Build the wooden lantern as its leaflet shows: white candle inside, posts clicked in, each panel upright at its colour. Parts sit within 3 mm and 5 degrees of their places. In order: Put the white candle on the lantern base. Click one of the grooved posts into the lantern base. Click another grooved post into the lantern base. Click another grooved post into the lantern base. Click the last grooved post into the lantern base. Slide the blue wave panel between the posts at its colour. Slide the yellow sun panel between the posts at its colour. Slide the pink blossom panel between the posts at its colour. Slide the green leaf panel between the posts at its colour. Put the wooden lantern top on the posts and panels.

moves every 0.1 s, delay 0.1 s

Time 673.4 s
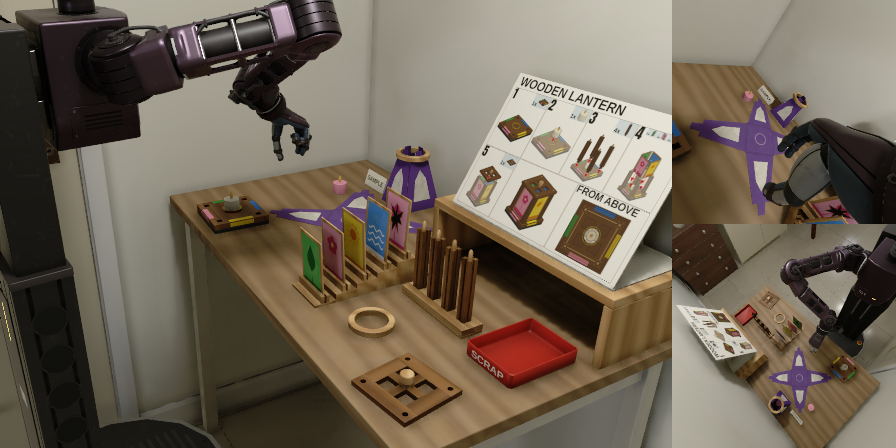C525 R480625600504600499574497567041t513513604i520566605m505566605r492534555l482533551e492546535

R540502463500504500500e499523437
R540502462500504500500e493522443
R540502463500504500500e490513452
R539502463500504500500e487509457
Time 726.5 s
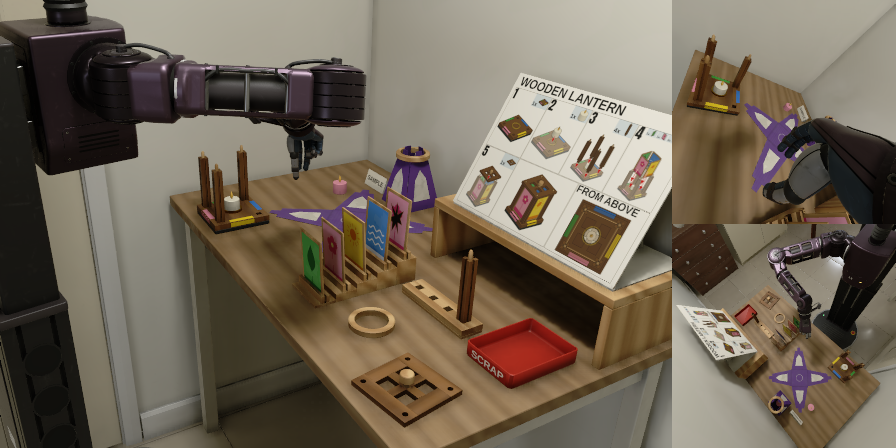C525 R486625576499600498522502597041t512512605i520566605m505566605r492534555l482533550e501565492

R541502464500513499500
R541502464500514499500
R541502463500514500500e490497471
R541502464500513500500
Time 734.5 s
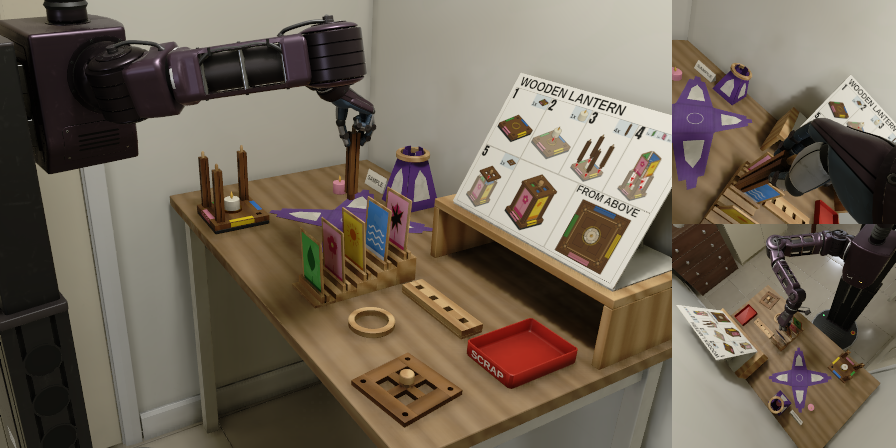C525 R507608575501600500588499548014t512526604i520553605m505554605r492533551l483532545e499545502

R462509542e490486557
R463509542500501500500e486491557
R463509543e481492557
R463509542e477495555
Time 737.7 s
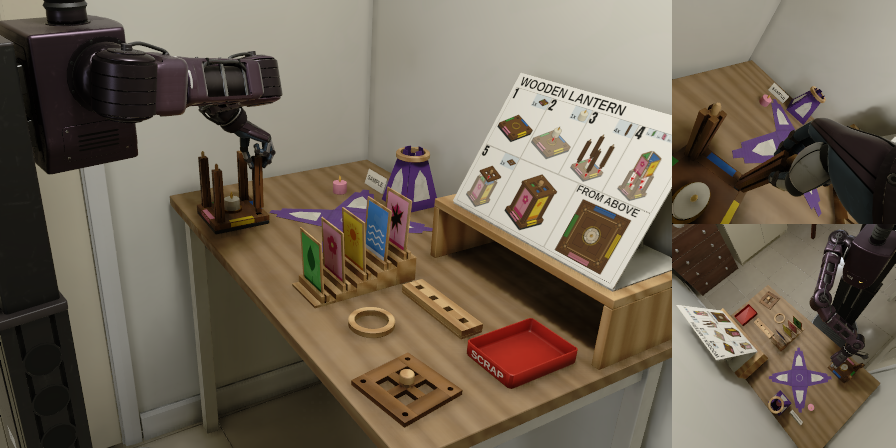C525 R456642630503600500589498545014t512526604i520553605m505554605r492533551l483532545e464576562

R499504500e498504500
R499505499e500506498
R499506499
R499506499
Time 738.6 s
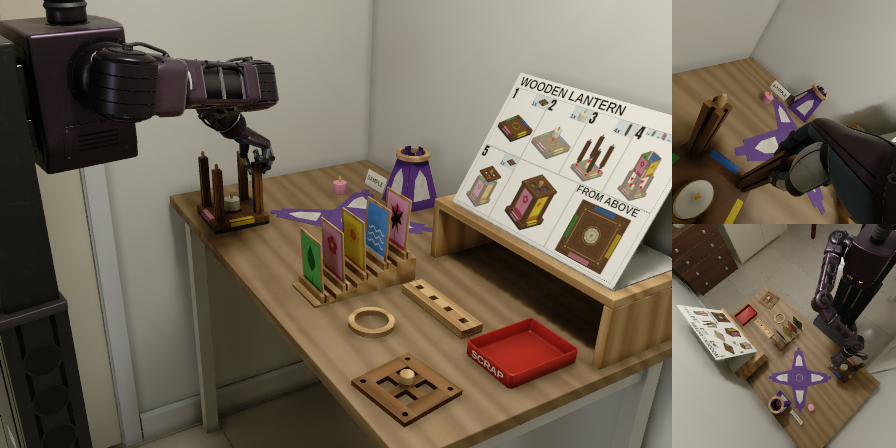C525 R456645630503600499590498544014t512526604i520553605m505554605r492533551l483532545e463578562

R500524500500500504500e497529493
R500532499499500505500e493533493
R500534499499500504500e491531494
R500530499499500503500e490526497
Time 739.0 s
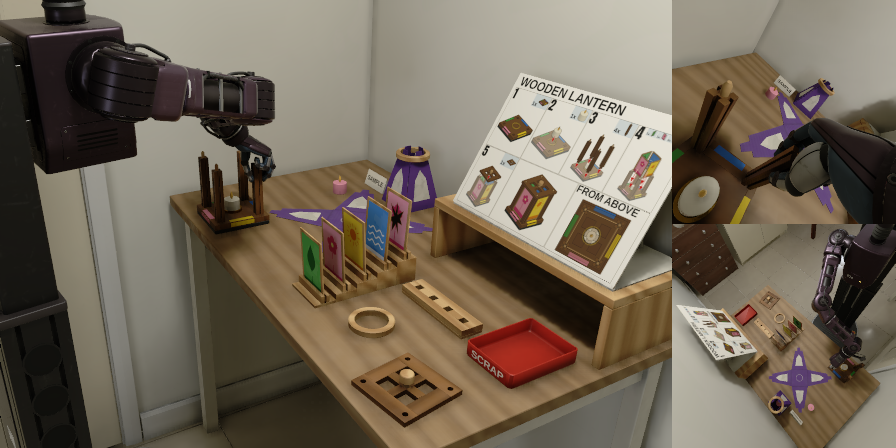C525 R456651630499600499590502544014t512526604i520553605m505554605r492533551l483532545e462587561

R499522500e492518497
R499518499l499500500
R499519498i499493498
Rt503514496
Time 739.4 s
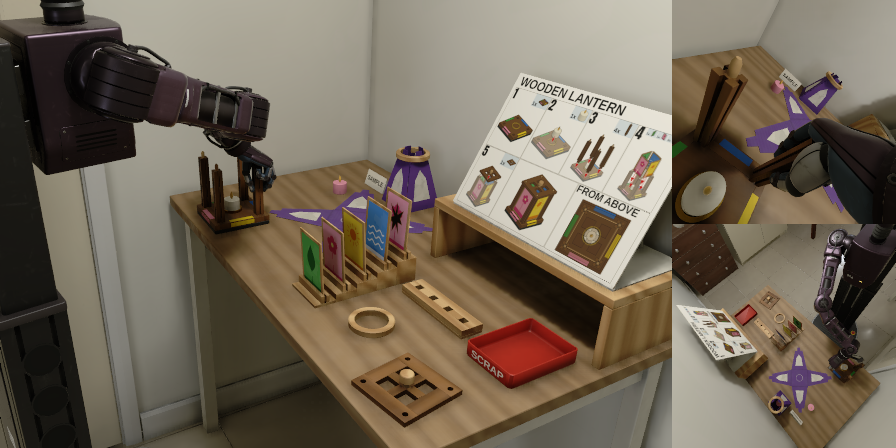C525 R456657630497600498590504544014t511526604i520553605m505553605r492533551l482532545e459593560

R499517498
R499511498
R499505498
R499499499
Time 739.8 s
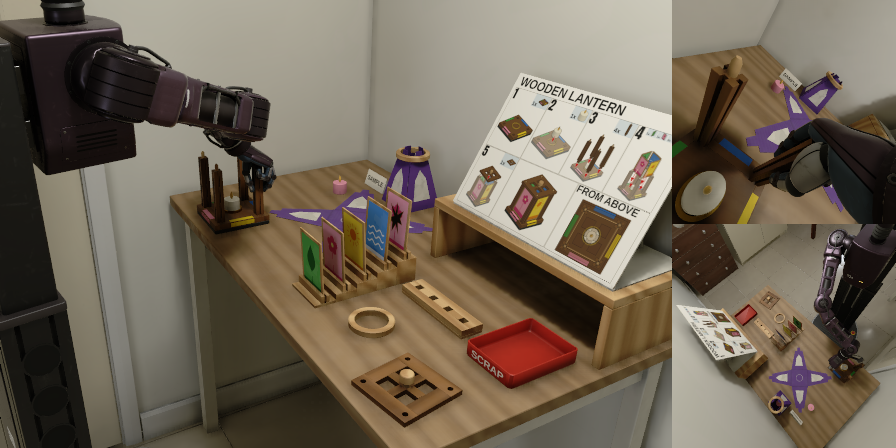C525 R456657630497600498590504544014t511526604i520553605m505554605r492534550l482532545e460592560

R499495499
R499494498
hold
hold
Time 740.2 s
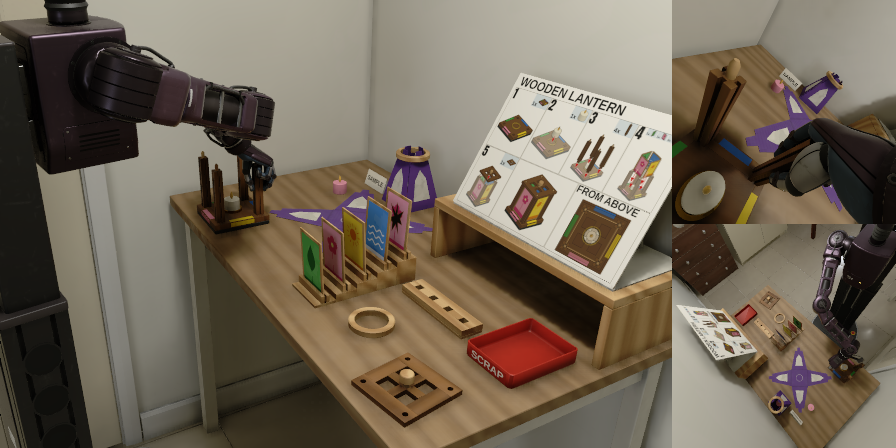C525 R456656630496600497590505544015t511526605i520553605m505554605r492534550l482532545e461592559

hold
R499497499t501507498i499496499m500496498
R499496500t499500500i500499500m500499500
R499486500t500498500i500502500m500502500
R499474499t500496500i500504500m500504500e509478504
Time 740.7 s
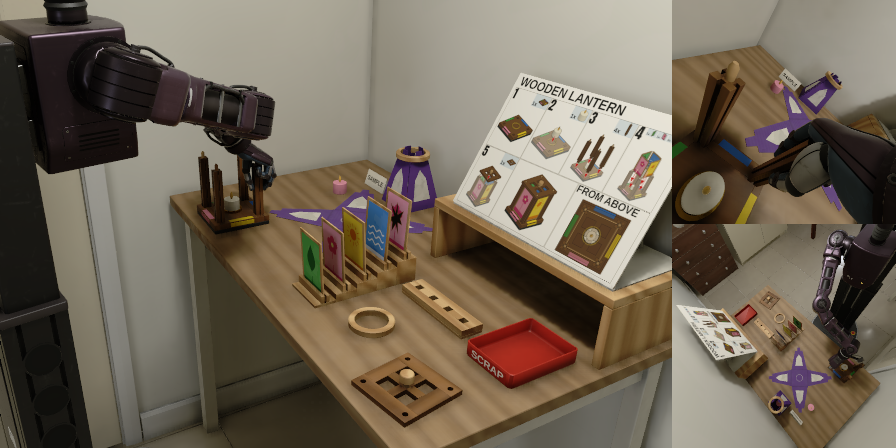C525 R456655630496600498590505544017t511525605i520554606m505555606r492534550l482532545e461591559

R499462499t501494500i500506500m500506500r500500501l500500501e513459506
R499455499m500504500r500500502l500500503e511450508
R499455499t501497500i500502500m500502500r500499502e508452505
R499459500t501500500r500500502e504458503
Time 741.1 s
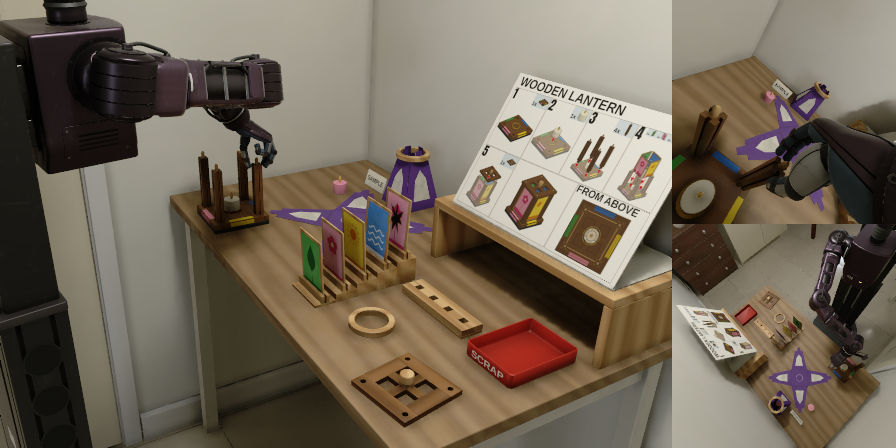C525 R456638630496600499590504544028t512519605i520560606m505560606r492533552l482532547e466577561

R499469500m500499500r500500502l501500501e502470501
R499479500l501500501e501480500
R499488499r500500502
hold
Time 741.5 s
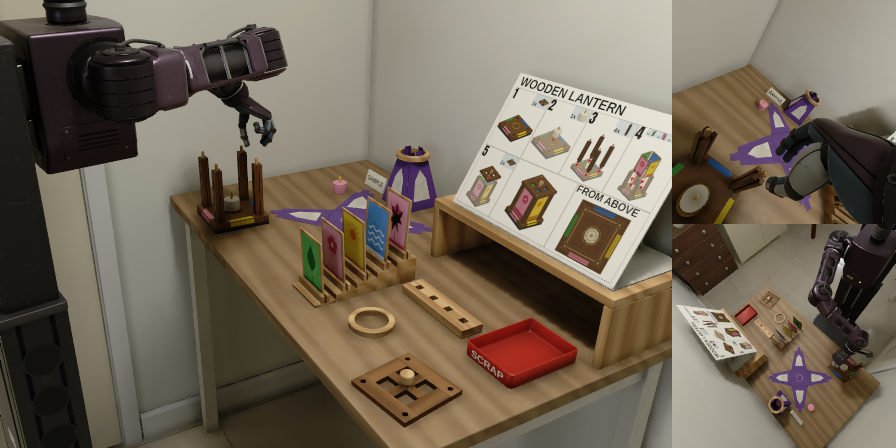C525 R456626630496600498590504544027t512519605i520560606m505559606r492533554l482532549e467563562

Rl500501501
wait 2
B499504498
B495516492
R498500501 B491531484
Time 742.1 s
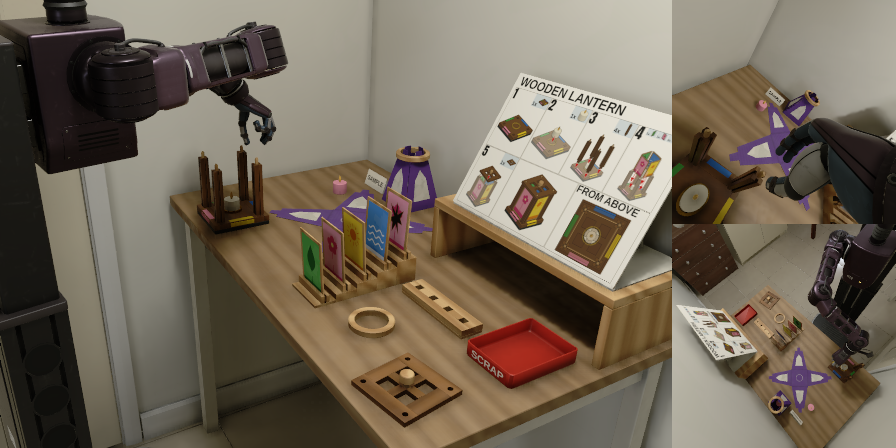C525 R456626630496600498590505544027t512520605i520560606m505559606r492533555l482533550e465563563

B487543478
B486549475
B486548476
B489538481
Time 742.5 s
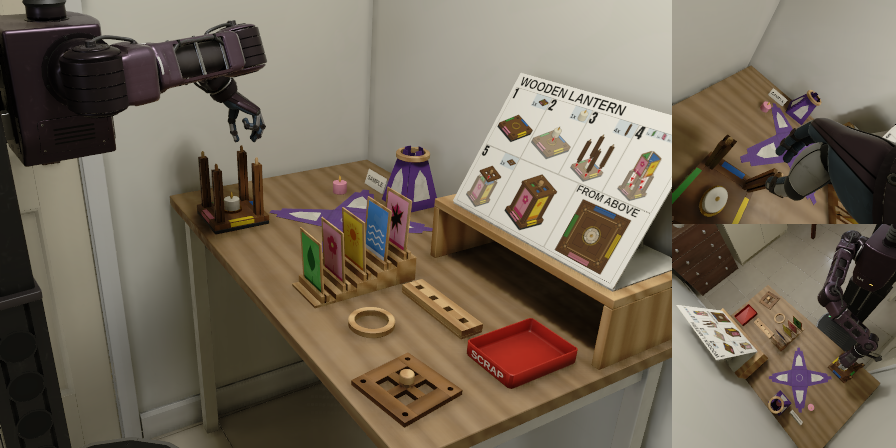C525 R447626636496600498592504539027t512520605i520560606m505559606r492533555l482533550e455563568

B493523488
hold
hold
hold
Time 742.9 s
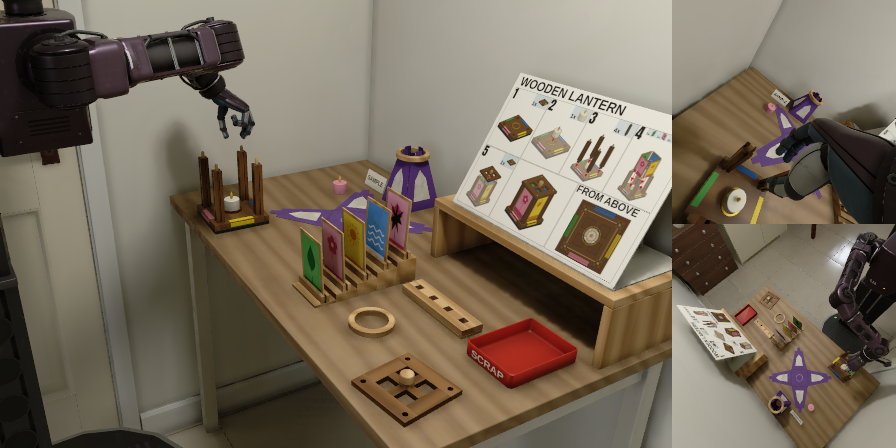C525 R442626641496600498594504535027t512520605i520560606m505559606r492533555l482533550e448563571

hold
hold
hold
hold
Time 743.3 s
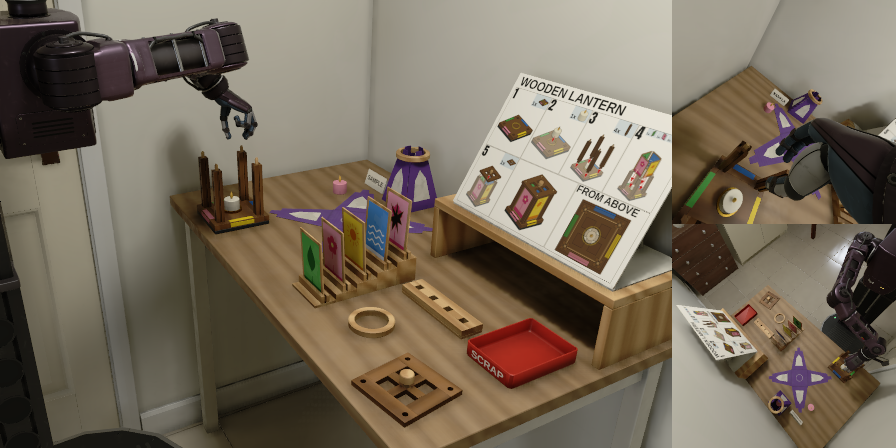C525 R443626640496600498594505535027t512520605i520560606m505559606r492533555l482533550e448563571

hold
hold
hold
R506500492
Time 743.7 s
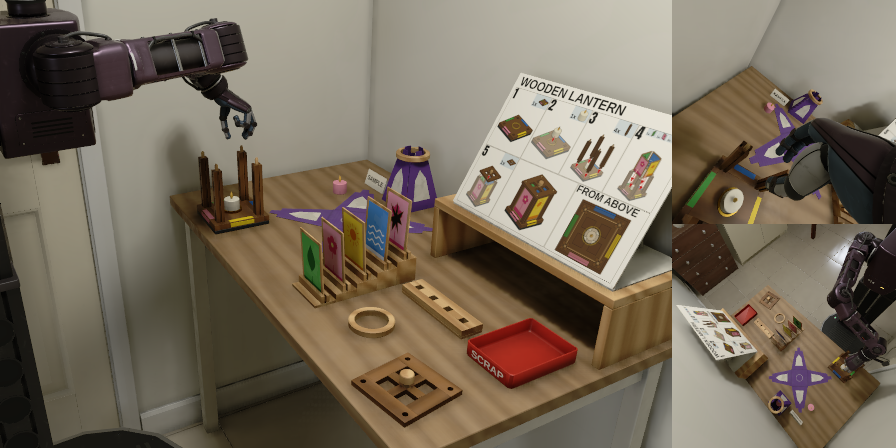C525 R443626640496600499594505535027t512520605i520560606m505559606r492533555l482533550e448563571

R514500483500499500500e517501485
R524501474500498500500e525501474
R530502468500498500500e528500467
R534502464500498499500
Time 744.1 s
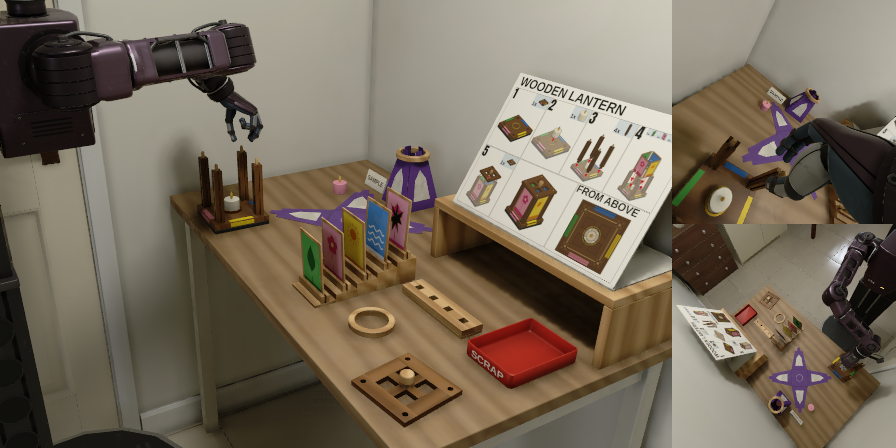C525 R449627634496600498593504536027t512520605i520560606m505559606r492533555l482533550e454563565

R535501462500498499500
R536501461500498499500
R535501462500498499500
R535501462500498499500
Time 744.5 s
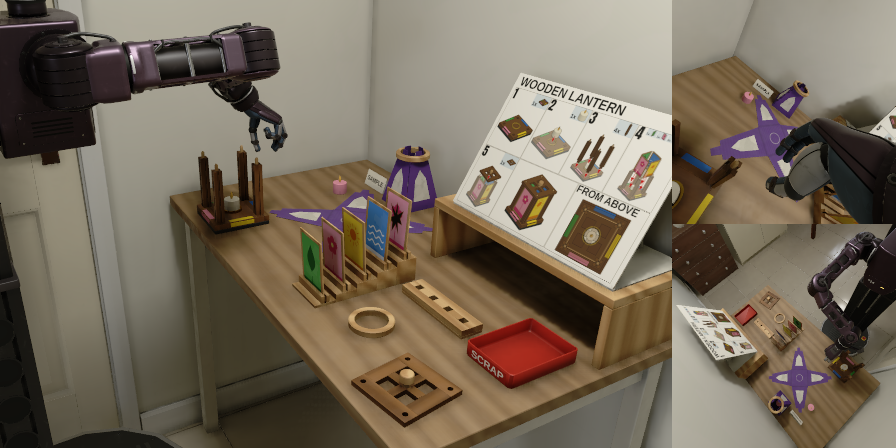C525 R467628618497600499592503539027t512520605i520560606m505559606r492533555l482533550e468561545

R536501462500498500500
R536502462500498500500
R536502461500498499500
R535501462500498499500
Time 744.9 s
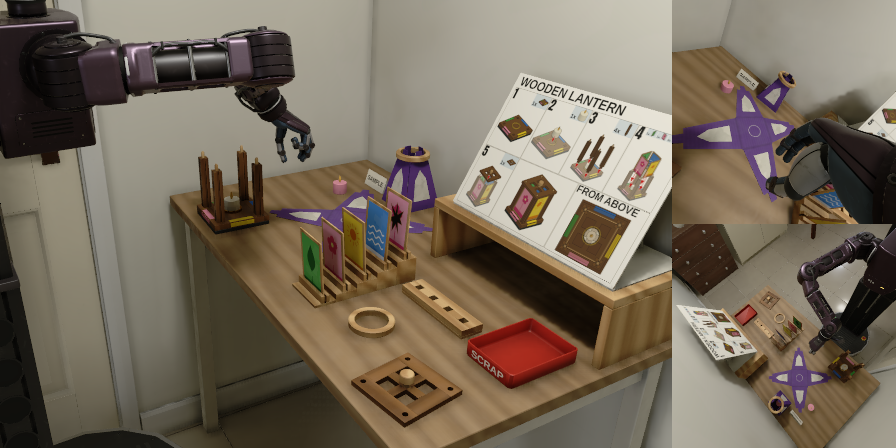C525 R483629602498600499591503542027t512520605i520560606m505559606r492533555l482533550e474560527

R535501462500498499500
R535501463500498499500
R535501463500498499500
R535501463500498499500
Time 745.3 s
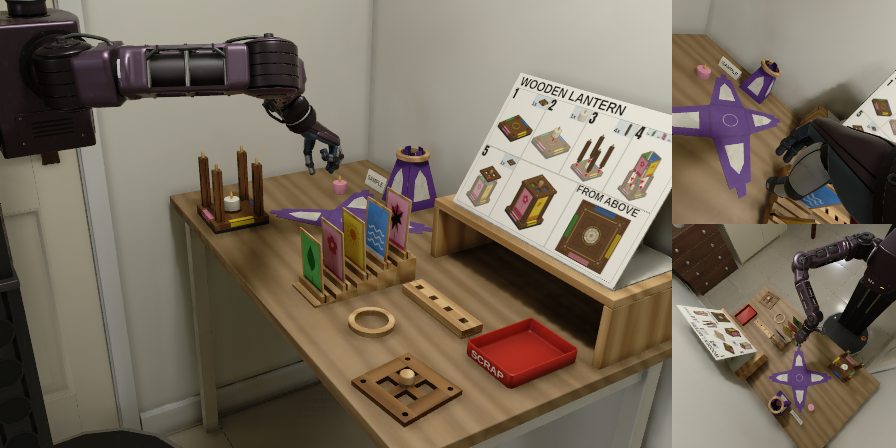C525 R499629587499600499589502545027t512520605i520560606m505559606r492533555l482533550e476560511

R536502462500498499500
R534502464e496498474
R532501466500498499500e496498478
R527500471e497499484
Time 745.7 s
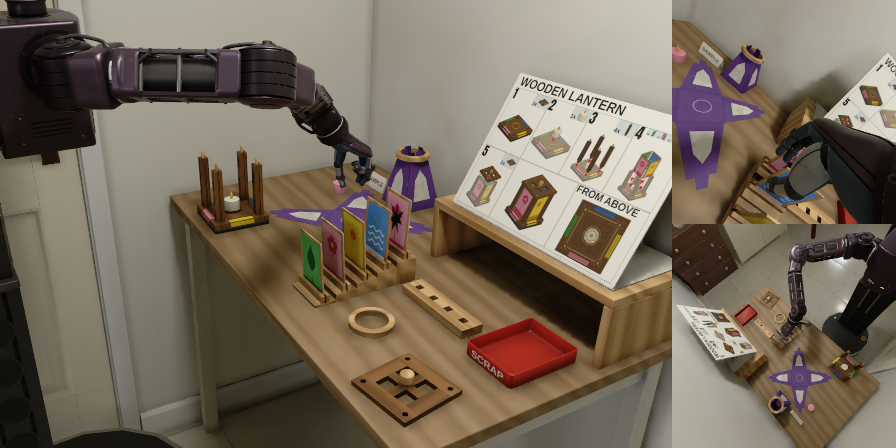C525 R513630573499600500588501547027t512520605i520560606m505559606r492533555l482533550e475560502

R522500476500499499500
R515501483
R510500488
R505499494
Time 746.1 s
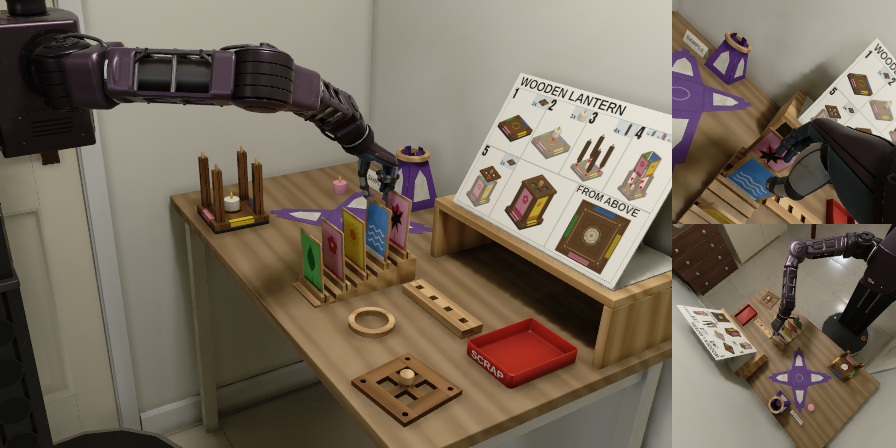C525 R524631563500600500587500549027t512520605i520560606m505559606r492533555l482533550e474560496

hold
hold
R498499501500499500500
hold
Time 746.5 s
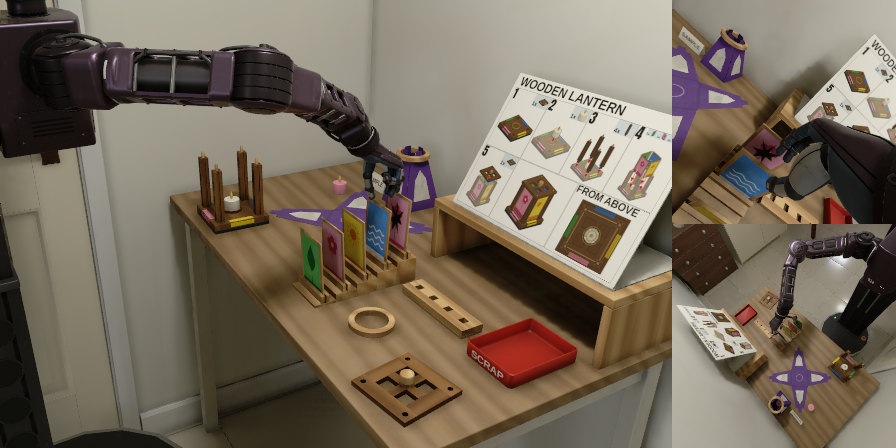C525 R525631562500600500587500549027t512520605i520560606m505559606r492533555l482533550e474560496

hold
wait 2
R498499501
R498499502
hold
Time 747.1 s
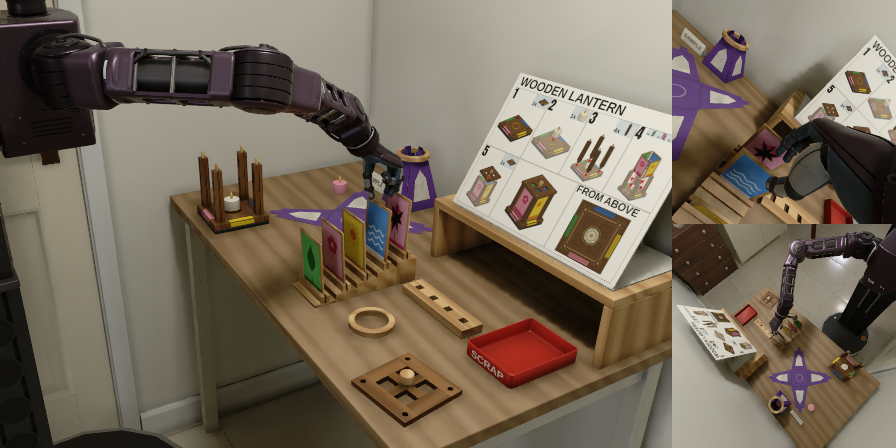C525 R525631562500600500587500550027t512520605i520560606m505559606r492533555l482533550e474560496

hold
hold
R498505501500501500500t500506500i500494500m500494500
R497512502
R498518503t500506500i500494500m500494500
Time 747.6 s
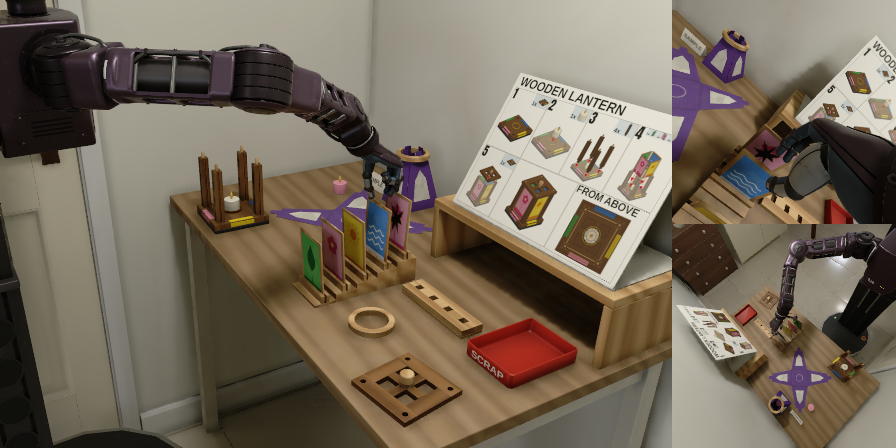C525 R525631562500600500587500549025t512520605i520559606m505558606r492533555l482533550e474561496

R499519502t500506500i500494500m500494500
R499517500t500506500i500494500m500494500
R498512500t500506500i500494500m500494500
R498506500t500506499i500493499m500494499
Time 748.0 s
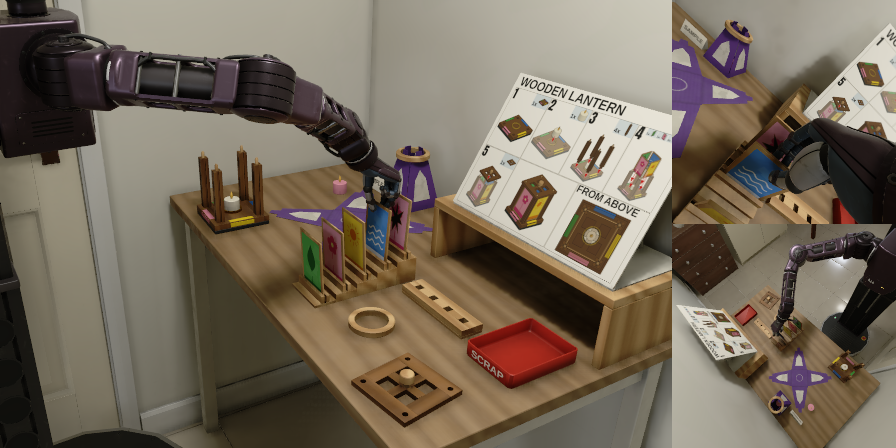C525 R525640563500600500587500549007t513529605i520550606m505549606r492533555l482533550e475565499

Rt500506499i500494499m500494499
Rt500503499i500497499m500499499
Rt501508497i499497499m500497498r500501499l500500499
Rt502515494i498495497m500494496r500500498l500500498
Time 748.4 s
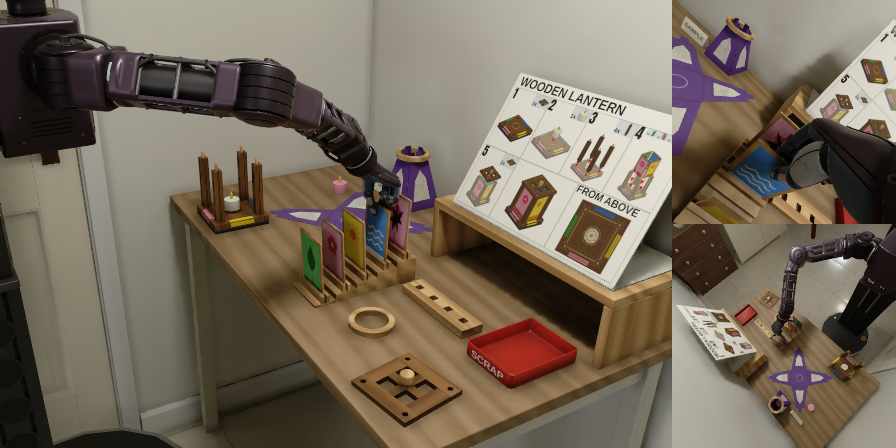C525 R525641563500600500587500549000t513532605i520545605m505545605r492533555l482533550e475566499

Rt502518493i498492497m500492496r500500497
Rl501500498
Rt502516493i498492497m499492496r500500498l501501498
Rr500500498
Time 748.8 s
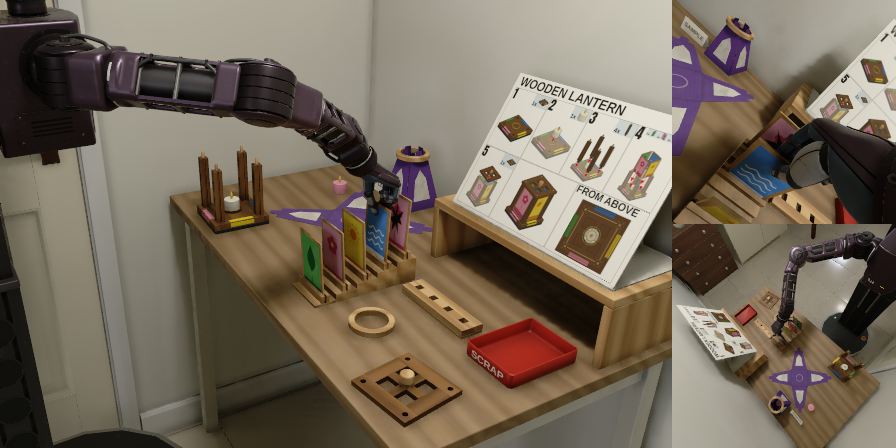C525 R525641563500600500587500549000t513534604i520545605m506545605r492533553l482533548e475566499

Rr500500498l500500498
hold
Rr500500498l501498499
hold
Rl501499500
hold
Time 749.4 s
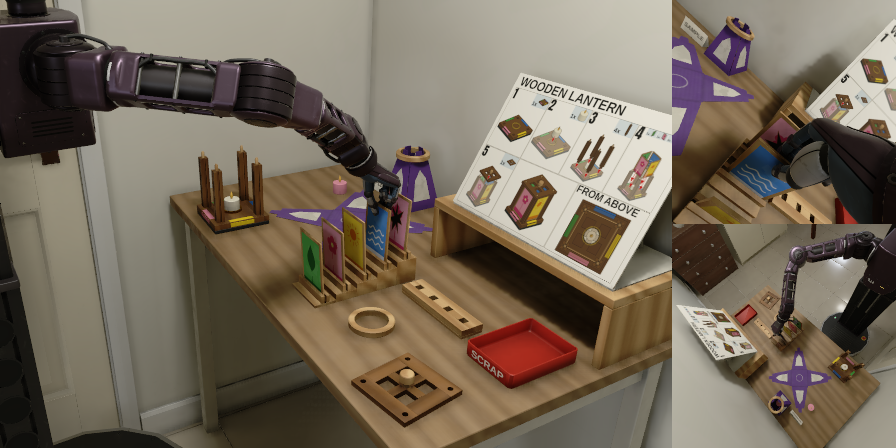C525 R525641563500600500587500549000t513534604i520545605m505545605r492533549l483532545e475566499

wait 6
R499488501
R497476503
R488469512500501499500
R478469523
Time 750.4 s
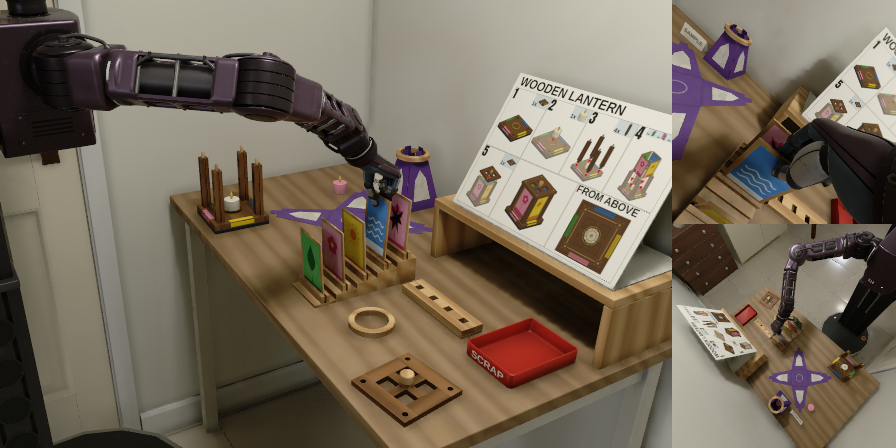C525 R524635563500600500587500549000t513534604i520545605m505545605r492533549l483532545e475563498

R471473533500500499500
R466478538501500499500e503487519
R464483540
R464485540
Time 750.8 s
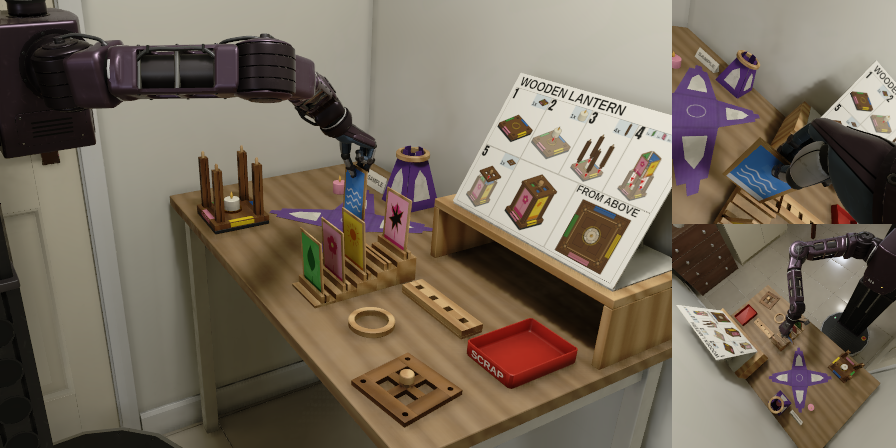C525 R511625577502600501588498548000t513534604i520545605m505545605r492533549l483532545e475558502

R463485541500500499500
R463486541
R462486541
R463487541501500499500
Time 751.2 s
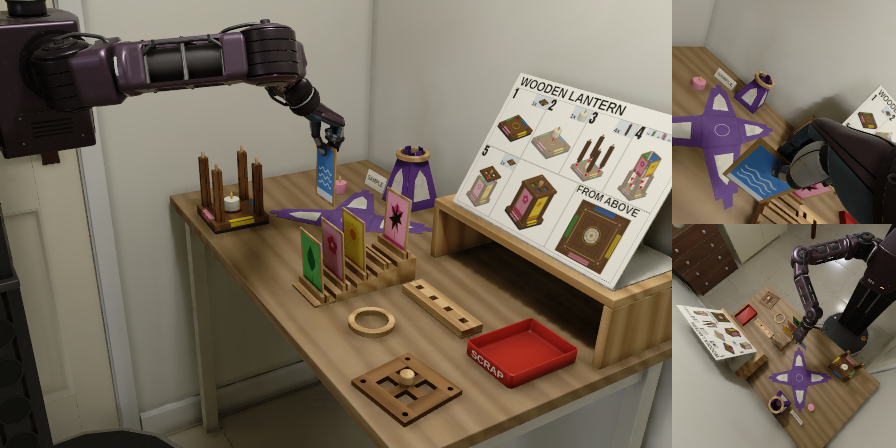C525 R496619593503600501588497548000t513534604i520545605m505545605r492533549l483532545e475554514

R463487541
R463487542e491489543
R462487542e486481546
R462487542500500499500e482481547
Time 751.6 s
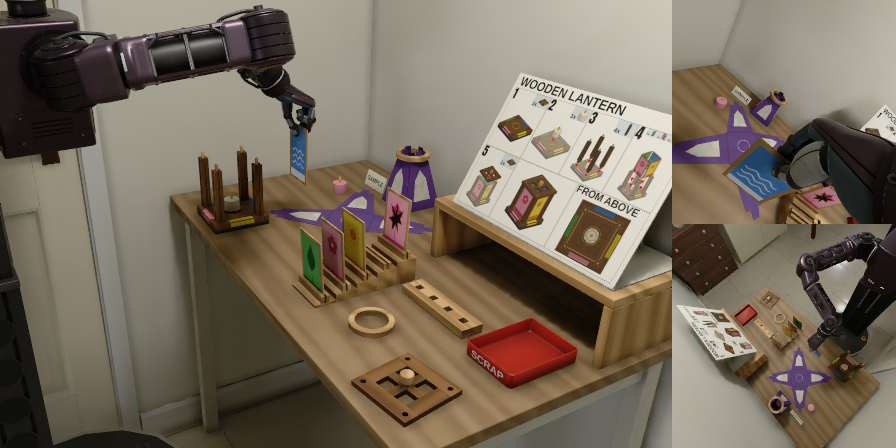C525 R478613612504600502588496548000t513534604i520545605m505545605r492533549l483532545e470549536

R462488541e480488545
R463489541501500499500e476487544
R464490540501500499500
R466490538e478505537
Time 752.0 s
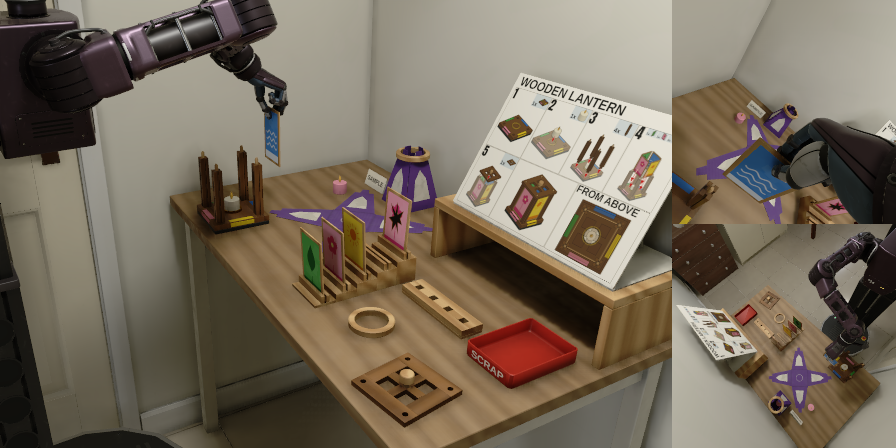C525 R463608628505600502588494547000t513534604i520545605m505545605r492533549l483532545e460544554

R469494533501500499500e484519530
R475497527e486520525
R482500519
R488502512
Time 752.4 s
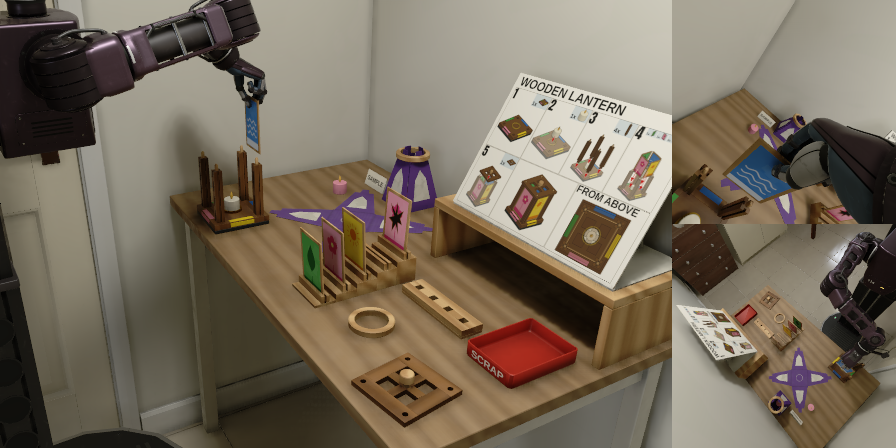C525 R452607640506600503588494547000t513534604i520545605m505545605r492533549l483532545e453550565

R494503505
hold
R499500500
R499499500500501499500
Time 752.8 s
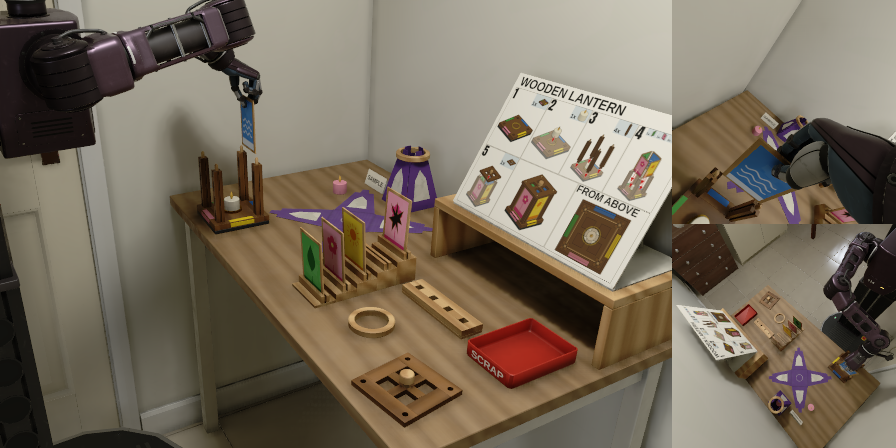C525 R450608641506600503588493547000t513534604i520545605m505545605r492533549l483532545e452551566

hold
hold
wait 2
R499500499
R500500498
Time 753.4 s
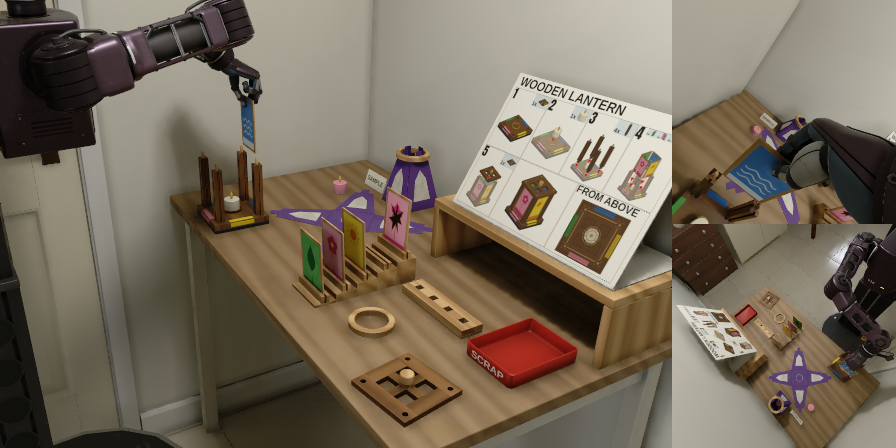C525 R450608641507600503588493546000t513534604i520545605m505545605r492533549l483532545e451551567

hold
hold
hold
hold
R497500499501499500500
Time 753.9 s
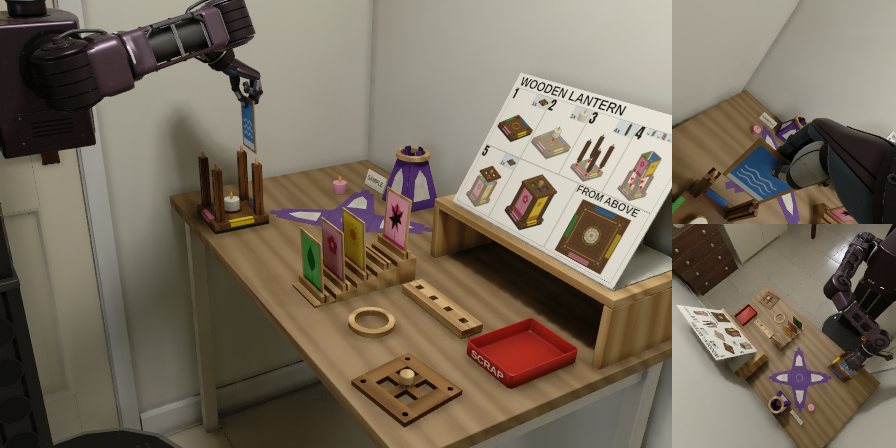C525 R450608641507600503588493546000t513534604i520545605m505545605r492533549l483532545e452551566

R496501498503498500500
R497503498
R498504499
R499505500
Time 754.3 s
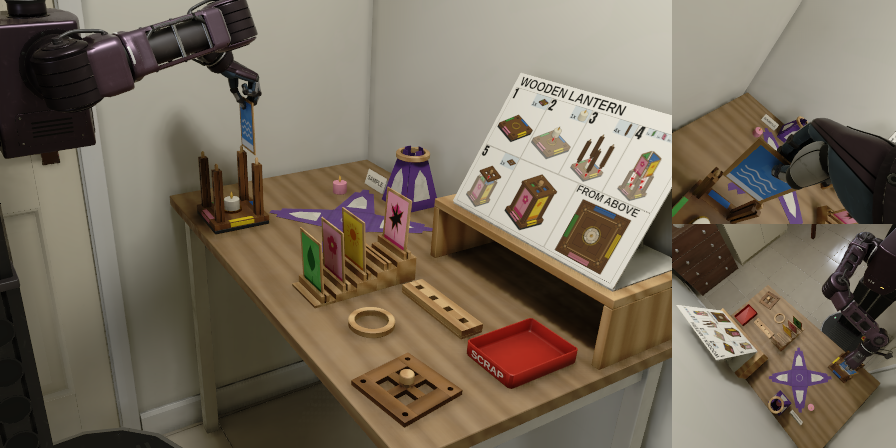C525 R450609640506600506587492548000t513534604i520545605m505545605r492533549l483532545e453551565

R499505500e502510500
R499505500e503513499
R499505500e501510501
R499505500e501505499
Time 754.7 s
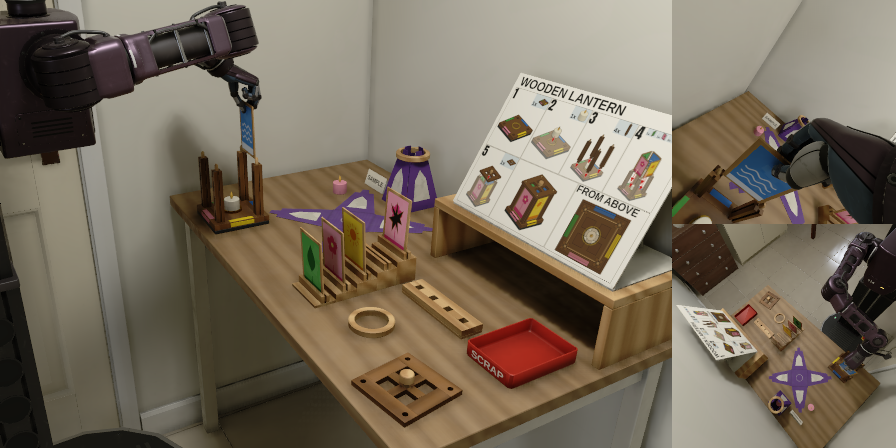C525 R450611640506600506587492548000t513534604i520545605m505545605r492533549l483532545e454554565

R499505500e500505501
R499505500
R499505500
R499505499
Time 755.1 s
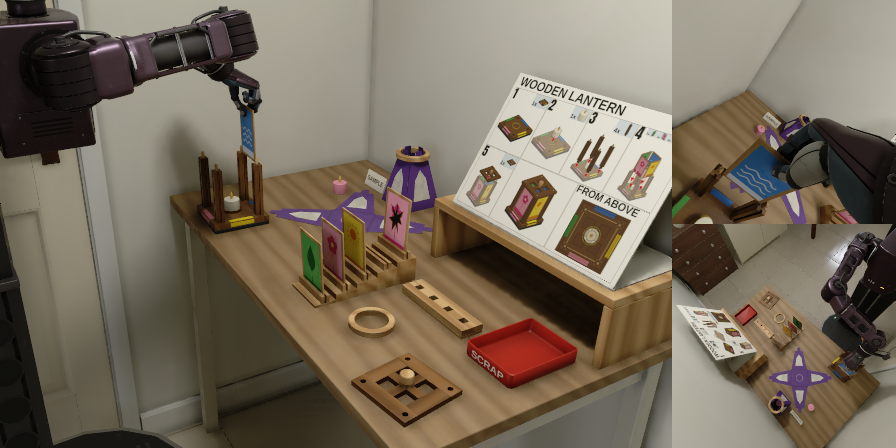C525 R450614641506600506587492548000t513534604i520545605m505545605r492533549l483532545e454557565

R498505499
hold
R499501500
hold
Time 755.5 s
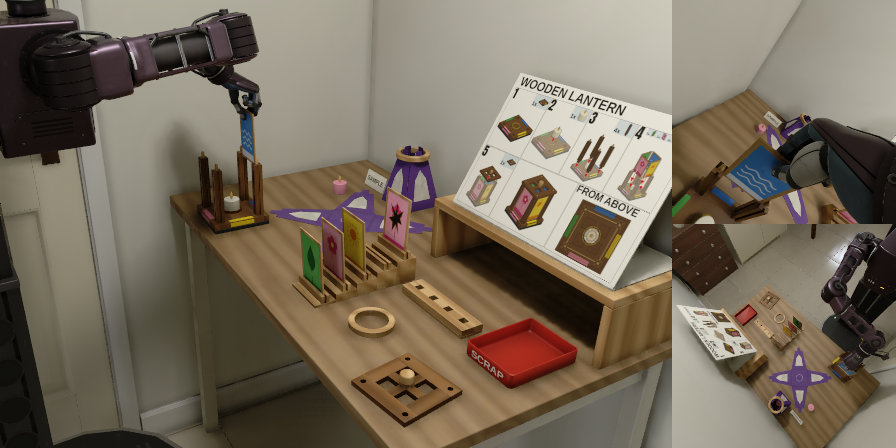C525 R450615640506600506587492548000t513534604i520545605m505545605r492533549l483532545e454558566

hold
hold
R498506500
R498514500
R499522500e501521501
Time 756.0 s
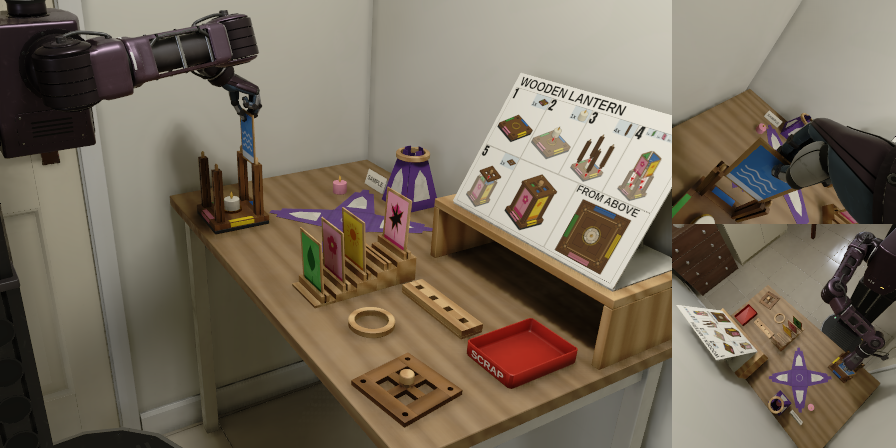C525 R450617640506600506587492548000t513534604i520545605m505545605r492533549l483532545e454558566

R499527500
R499530500e499529499
R499531500e498533498
R499532499e497530498
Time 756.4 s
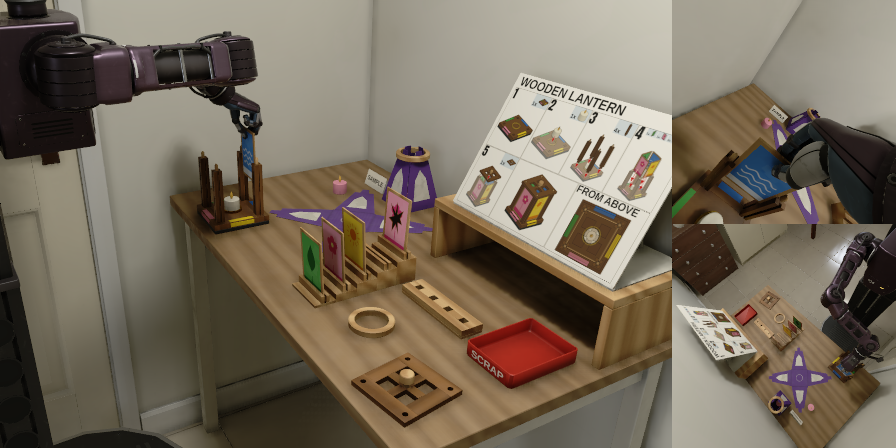C525 R450628641506600506587492548000t513534604i520545605m505545605r492533549l483532545e453568566

R499531499e495528499
R498528500e494527498
R498524500e494522499
R499518500
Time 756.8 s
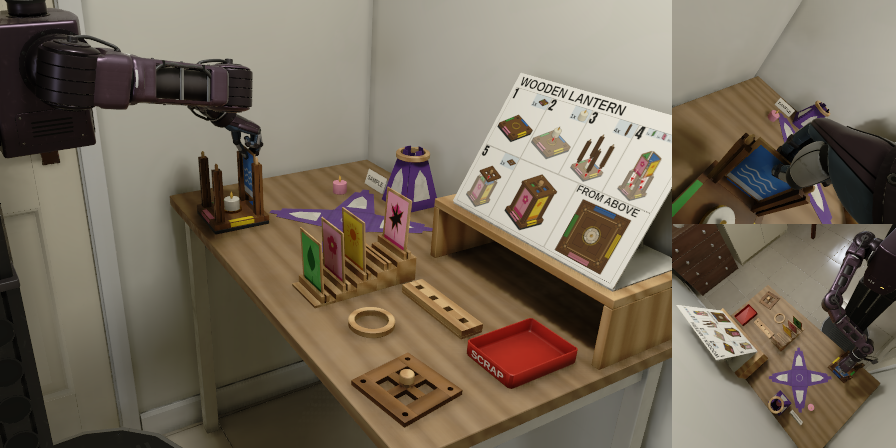C525 R450642641506600505588492548000t513535604i520545605m505545605r492533549l483532545e451582565

R499513499
R499507499
hold
hold
